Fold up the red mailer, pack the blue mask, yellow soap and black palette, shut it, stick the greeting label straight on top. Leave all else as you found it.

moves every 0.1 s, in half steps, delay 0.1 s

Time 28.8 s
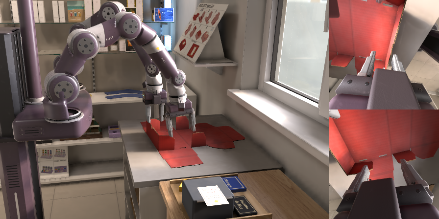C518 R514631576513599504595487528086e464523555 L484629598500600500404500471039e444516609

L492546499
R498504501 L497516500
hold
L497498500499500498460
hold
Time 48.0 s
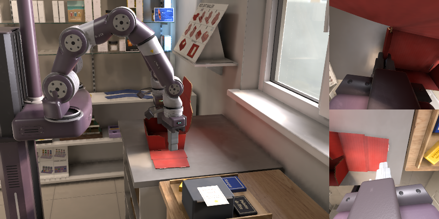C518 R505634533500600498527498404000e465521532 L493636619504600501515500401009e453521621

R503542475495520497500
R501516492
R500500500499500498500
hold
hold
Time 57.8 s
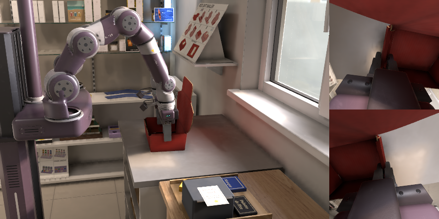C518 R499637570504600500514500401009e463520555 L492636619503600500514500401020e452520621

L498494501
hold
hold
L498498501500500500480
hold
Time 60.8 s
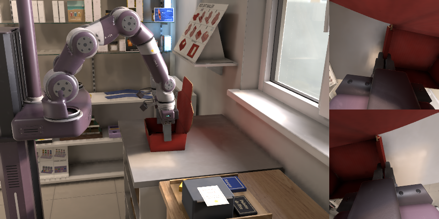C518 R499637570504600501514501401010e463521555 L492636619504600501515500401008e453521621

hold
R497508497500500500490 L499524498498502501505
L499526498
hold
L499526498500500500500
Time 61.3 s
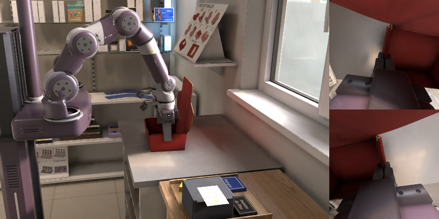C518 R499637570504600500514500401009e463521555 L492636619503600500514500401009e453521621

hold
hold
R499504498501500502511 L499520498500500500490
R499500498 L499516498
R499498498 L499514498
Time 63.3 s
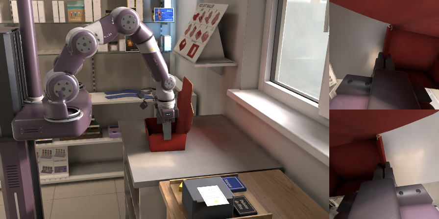C518 R499635570503600501514501401009e462519554 L493636619503600501515500401008e453521621

R500518500
hold
hold
hold
hold
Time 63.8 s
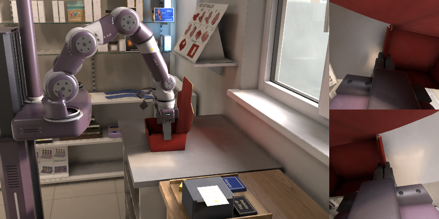C518 R499635570503600501514501401008e463520554 L493636619503600501515500401008e453521621

hold
hold
hold
hold
hold
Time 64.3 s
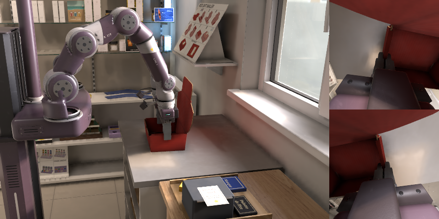C518 R499635570503600501514500401008e463520554 L493636619503600501515500401008e453521621

hold
R498522501500500500504 L497506500498502501522
R498526501 L497500500
L499498498
R498522501500500500504 L500496500500500500500
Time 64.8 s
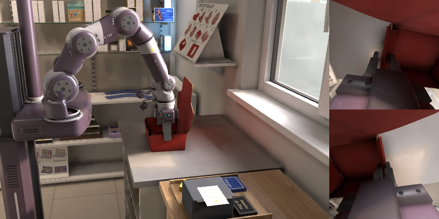C518 R499636570504600501514500401009e463520554 L492636619503600500514500401031e453521621

L501498502
hold
hold
R498518501501500502500
R499520498501500502506
R499522496
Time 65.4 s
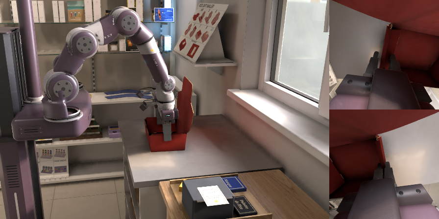C518 R499637570504600501514500401008e463520555 L492636619503600500514500401031e452520621

R499526496
R499530493
R499530493
hold
R499524496 L502502499
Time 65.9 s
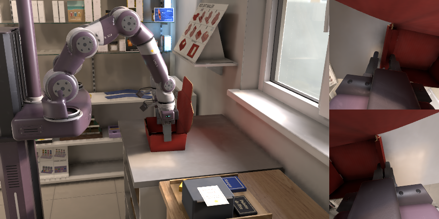C518 R499637570504600501514501401009e464521554 L492636619503600500514500401031e452520621

R499512498
R499506498
hold
hold
hold
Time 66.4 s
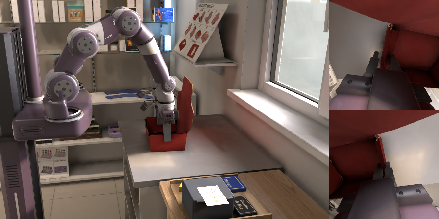C518 R499637570503600501514501401009e463520554 L492636619503600500514500401030e452520621

hold
R497500500500500500510
R497494500500500500507
hold
hold
hold
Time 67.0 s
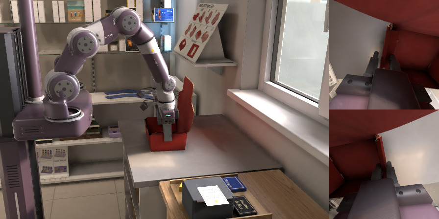C518 R499636570503600501514501401016e463520554 L493636619503600500514500401031e452520621

hold
hold
hold
R499496498500500500484
hold
hold
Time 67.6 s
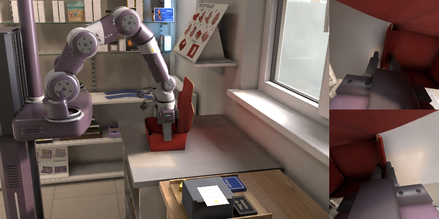C518 R499636570503600501514501401010e463520554 L492636619503600500514500401031e452520621

R498498501
R498506501
R498512501
R497510500
hold
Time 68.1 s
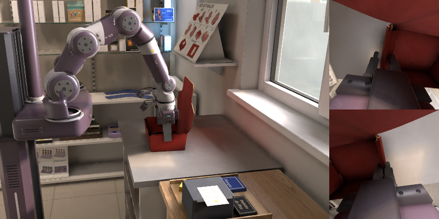C518 R499637570503600501514500401009e463520555 L492636619503600500514500401030e452520621

hold
R499512498 L500496500500500500494
R499516498 L500492500500500500489
L500490500
L498492501
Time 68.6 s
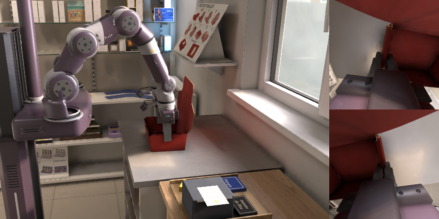C518 R499637570503600501514501401009e463520554 L492635619503600500514500401020e452520621

hold
hold
L501498502500500500480
hold
hold
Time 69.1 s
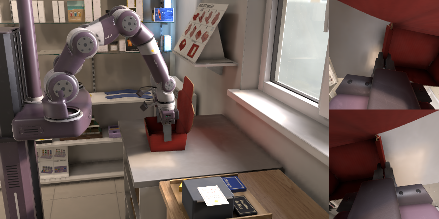C518 R500637570503600501514501401009e463520554 L492635619503600500515500401008e452519621

hold
hold
hold
L500498500
L498506501
L498514501
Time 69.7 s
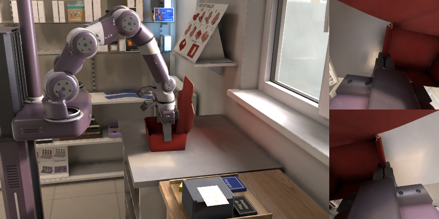C518 R500637570503600501514501401009e463520555 L492635619503600501515501401008e452520621

L500514500
hold
hold
L498514501500502500504
L500518503
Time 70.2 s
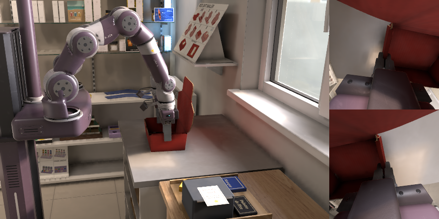C518 R499637570503600500514500401009e463521555 L492636619503600500515500401008e452520621

L499524506
L498528507
L498528507
L498528507
hold
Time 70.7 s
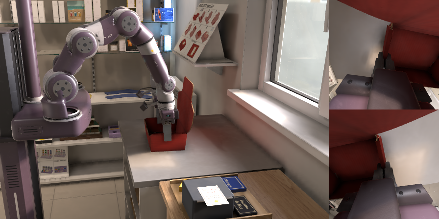C518 R499637570504600501514500401009e464521555 L492636619504600500514500401008e453521621

hold
hold
L498518507
L498508507
L498502507
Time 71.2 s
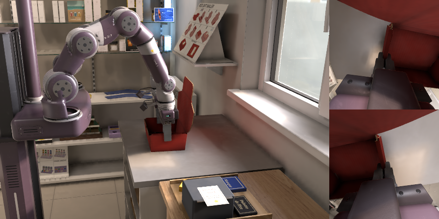C518 R499637570504600501514500401009e463521555 L492636619504600500514500401008e453521621

L498498507503500500510
L498496510504504499500
L497496512509508498506
L499498508513514497500
R497516497 L499498508516518497504
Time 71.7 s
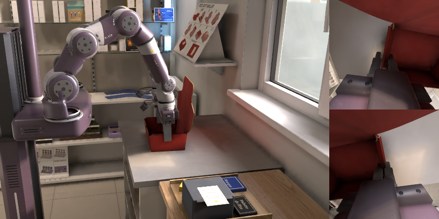C518 R500637570504600501514501401009e463520555 L492635620505600504511504401018e451520620

L499498508516520495500
L499496508515522493505
L501496507515522493500
L501496507515520496504
L501498507512514498500
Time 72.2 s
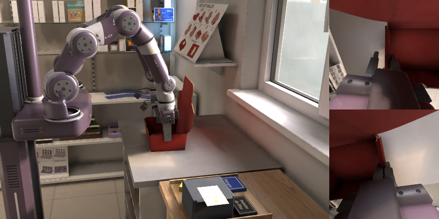C518 R500637570504600501514501401009e463520555 L493635621513598515493516402034e449519617

hold
hold
L498500504
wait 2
L499500506503512497500
L501498507508524494505
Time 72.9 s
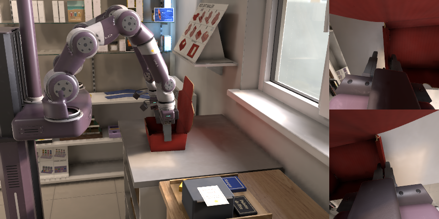C518 R500637570504600501513501401009e463520555 L493634622514597517489519402035e449519617

L503498507511528491500
L505498506511530491505
L504498505512532493500
L504496502513532494504
L505496503515530493500
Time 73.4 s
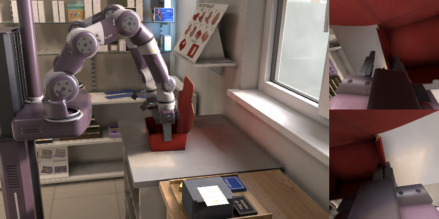C518 R500637571504600501513501401009e463520555 L494634622527595518467527409048e446518616

L507496502515530493505
L507494502516530495500
L506494501517530496505
L507494502516530497500
L507496499516530500505
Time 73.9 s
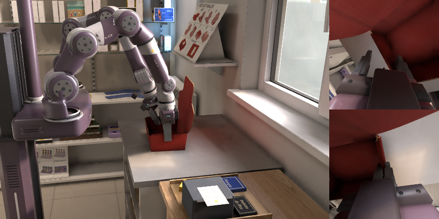C518 R500637571504600501513501401009e463520555 L496633622537590521446539426065e441520616

L506498498517530502500
L505500493517530505500
L503500495517530505500
L503502495515530506500
L502502493516530507500
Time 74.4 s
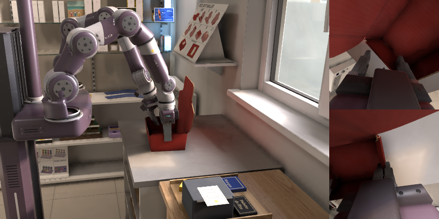C518 R500637571504600501513501401009e463521555 L497632619541589521426546451071e440520614

L502502493516530507500
L500502497511520504500
hold
L500502503
hold
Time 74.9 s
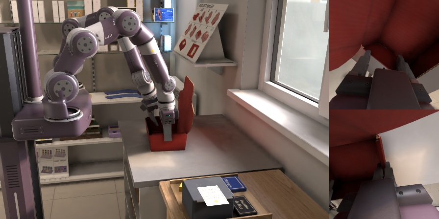C518 R500637571504600501513501401009e463521555 L497632618542588521418547467071e441520613

hold
L501506504502502506500
L501510504502502509500
L501516504500502510500
L500520503500502510500
L500522503
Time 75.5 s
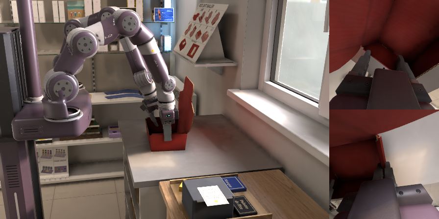C518 R500637571504600501512500401009e464521555 L497633618539590520416543467071e444520613

L500528503
hold
L500528503
hold
hold
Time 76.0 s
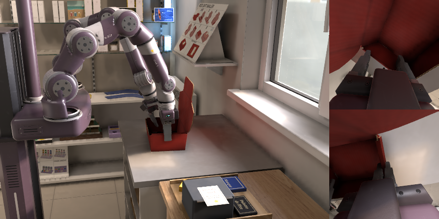C518 R500637571504600501513500401009e464521555 L497634618539589521417545467071e444521613

hold
L500520503499502506500
L498512504501502502500
L498506507502502496500
L496500508502502493500
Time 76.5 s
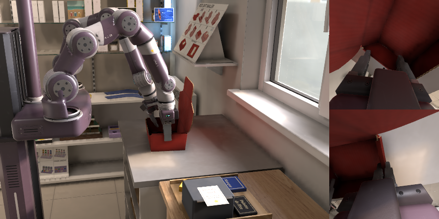C518 R500637571504600501513500401009e463521555 L497634618541589522417546467071e443521613

L496498508502502496500
hold
hold
hold
L498502504506500501500
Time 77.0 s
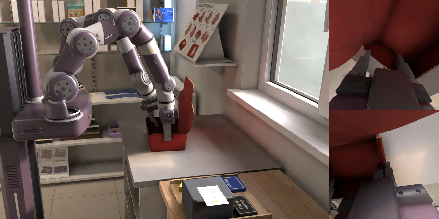C518 R500637571504600501513501401009e463521555 L497633618545587520419549467070e439522613

L499502498
L499502493
L500500490
hold
hold
